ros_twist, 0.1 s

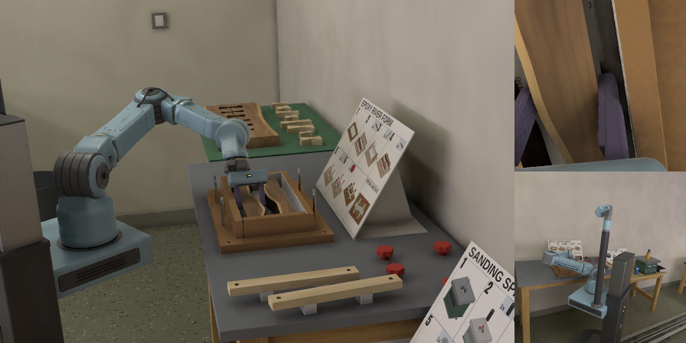R 396 -223 51, -30 -46 -84, -83 55 0, 51. Base. Camera -710 -1527 693, 63 71 -31, 73 -68 -5

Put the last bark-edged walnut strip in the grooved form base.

twist: {linear: {x: -0.001, y: -0.001, z: -0.022}, angular: {x: 0.00, y: 0.00, z: 0.00}}
gripper: {position: 0.042}
cmd_vel: {linear: {x: 0.000, y: 0.000}, angular: {z: 0.00}}
